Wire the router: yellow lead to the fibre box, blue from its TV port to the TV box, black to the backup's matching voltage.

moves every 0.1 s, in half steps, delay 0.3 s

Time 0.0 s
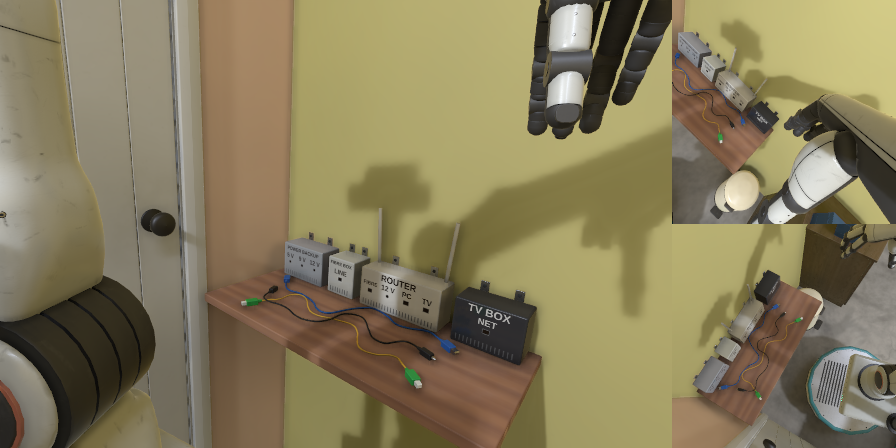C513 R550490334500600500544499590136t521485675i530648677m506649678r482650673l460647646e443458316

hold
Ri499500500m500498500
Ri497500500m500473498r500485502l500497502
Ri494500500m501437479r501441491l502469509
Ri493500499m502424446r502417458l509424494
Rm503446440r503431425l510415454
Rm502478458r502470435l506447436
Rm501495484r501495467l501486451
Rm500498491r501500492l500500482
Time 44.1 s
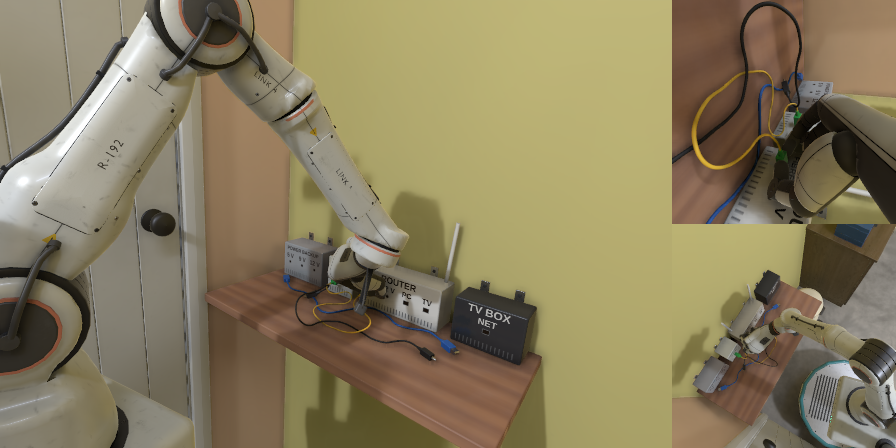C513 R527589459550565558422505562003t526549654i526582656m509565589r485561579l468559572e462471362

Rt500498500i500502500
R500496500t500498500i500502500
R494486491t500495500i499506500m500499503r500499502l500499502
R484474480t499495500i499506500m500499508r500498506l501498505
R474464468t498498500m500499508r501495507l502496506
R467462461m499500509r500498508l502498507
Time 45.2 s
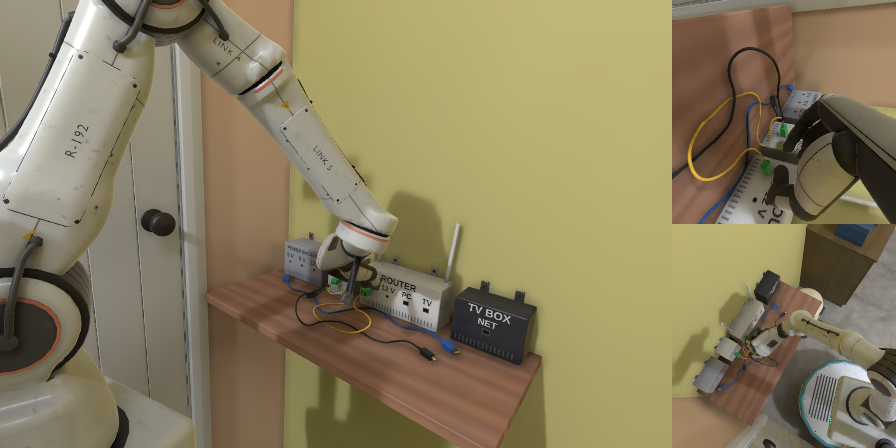C513 R520580450550564558422505562012t525543654i525591656m509562602r486558589l469556581e453464354

Rl500500501
R501498496t500497500i500503500
R506496485500504500500t499491501i499509500
R513496471498510500500t497486506i497513505
R521498458496518501500t495485514i497516515
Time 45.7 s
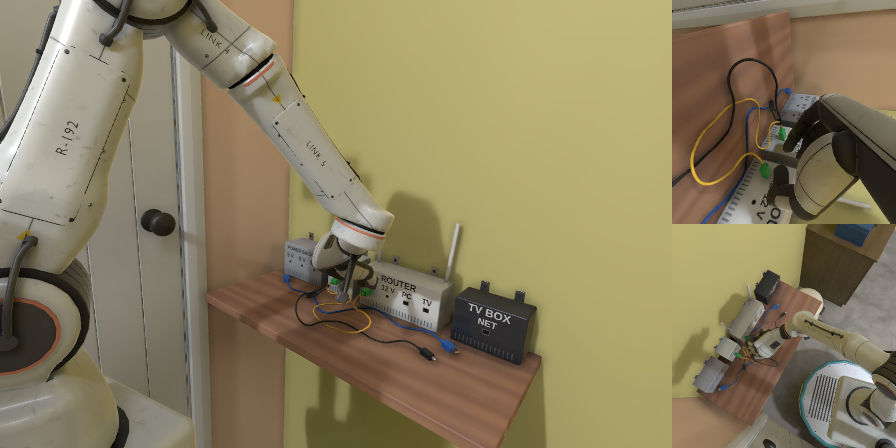C513 R519579448550564558422505562012t525543654i525590656m509562605r486557593l470555584e450463352

R527502447494526503500t498486519i498514520
R533504435494530503500t501492514
R536506429494532503500t502497507
R545506429492534501500t500500502
R550506435492534501500t502500501
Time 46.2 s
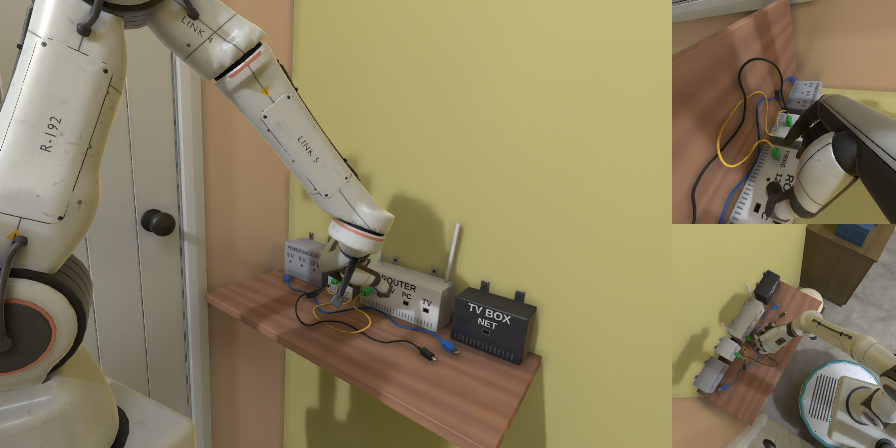C513 R525579437557567548432506573044t521522672i521613675m509562606r486557594l470555584e447462349

R560508445492534501500t502498501
R567510456492534501500t499498500
R574510469492534503500
R579508476492532501500
R574508481494528501500
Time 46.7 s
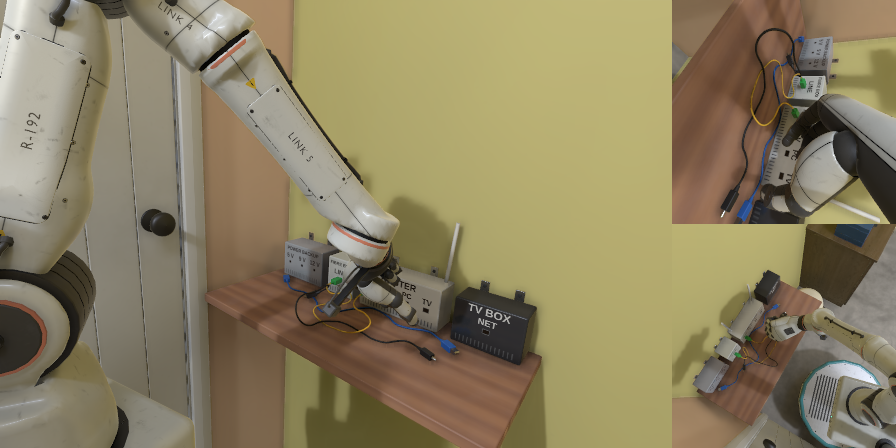C513 R540581419567570525457509590046t524520677i521613678m509562606r486557594l470555584e444460344

R564506483494526501500
R553504487496522499500
R543502491496516499500
R533500492498512498500
R523500494498510498500
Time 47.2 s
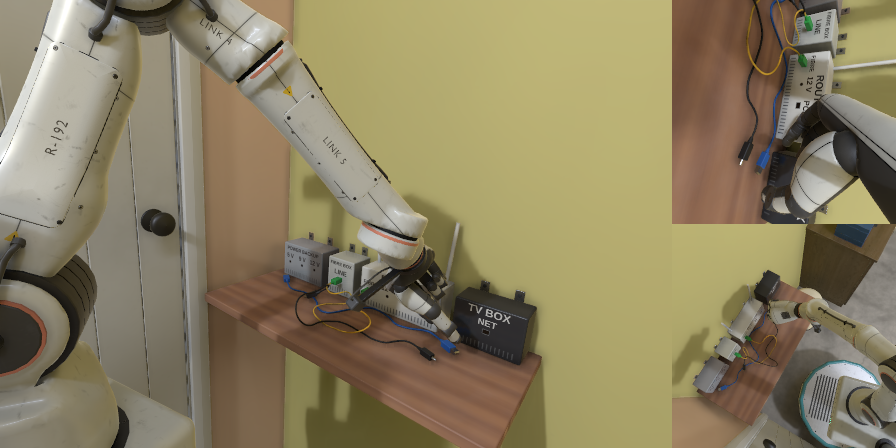C513 R559584411568573502483513598047t521520676i521613678m509562606r486557594l470555584e452463348

R511498496
hold
hold
R498498500
hold
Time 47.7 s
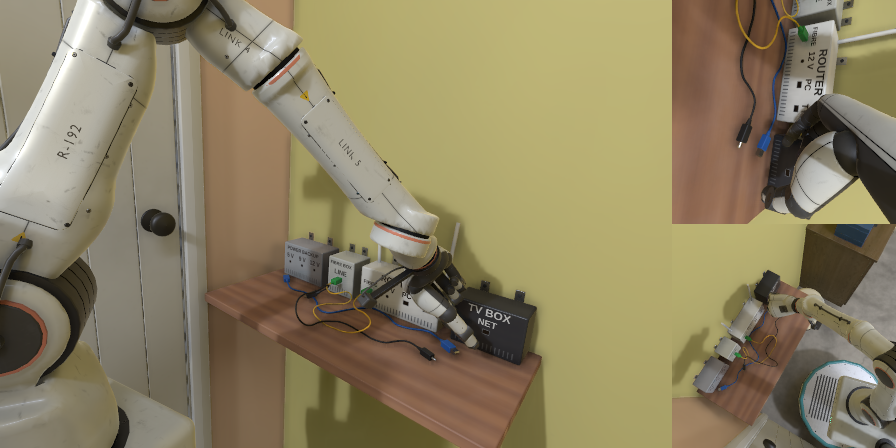C513 R566585409568573495491515598047t521520676i521613678m509562606r486557594l470555584e456465349

hold
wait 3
R496508511
R492520522500500502500
R493528519
R496528513
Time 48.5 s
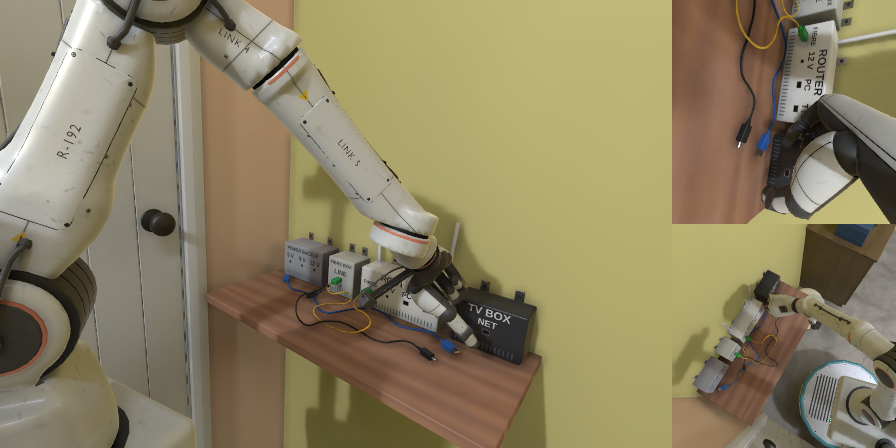C513 R566585410569573495491515598047t521520676i521613678m509562606r486557594l470555584e456465349

R497526505
R497518496
R495508483
R494502466
R492500455
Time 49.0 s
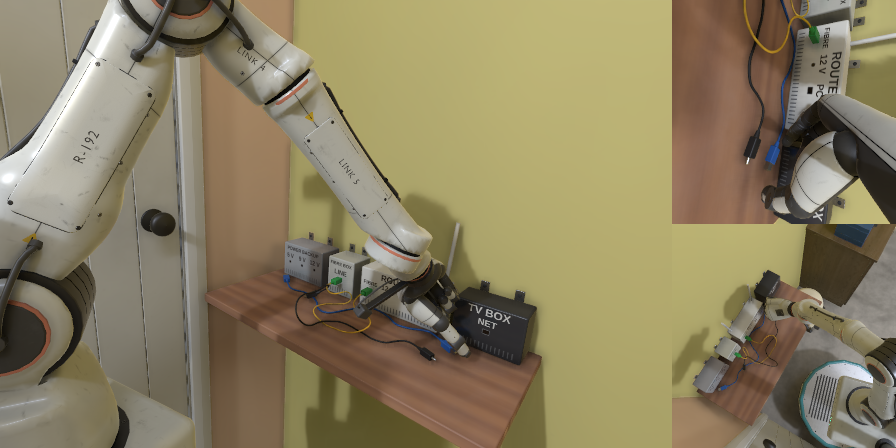C513 R565592414568573494491515598047t521520676i521613678m509562606r486557594l470555584e460467353

R491500451
R493498448
R493500450
R491500451
R493498450
